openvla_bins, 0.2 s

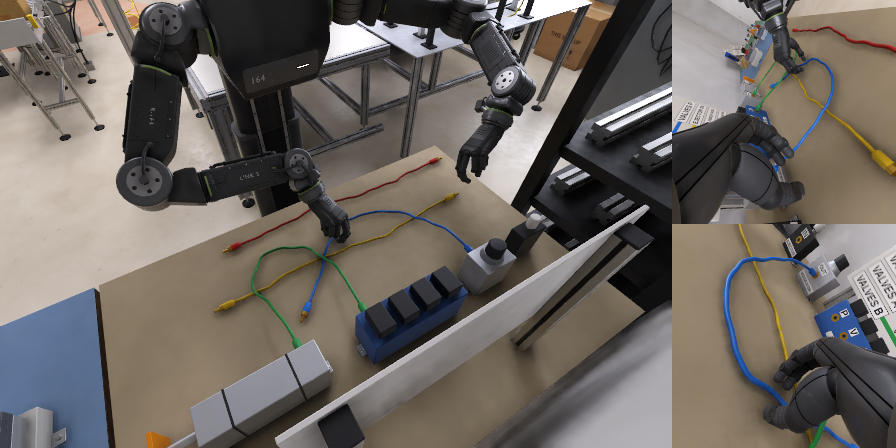R -6 27 828, -3 78 63, 88 31 -35, 25, tips 12 20 105, 20 58 105, 5 58 105, -8 34 56, -18 33 50. L 321 -115 783, 16 84 52, 86 -38 34, 26, tips 12 -20 104, 20 -58 105, 5 -58 105, -8 -34 55, -18 -33 50. Base. Camera 1505, -4 -64 -77

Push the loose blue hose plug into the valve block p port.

128 128 128 128 128 128 57 128 133 128 128 124 128 128 124 128 128 128 128 128 128 128 128 128 128 128 128 128 81 128 128 128 128 128 128 128 128 128 128 128 128 128 128 128 128 128 128
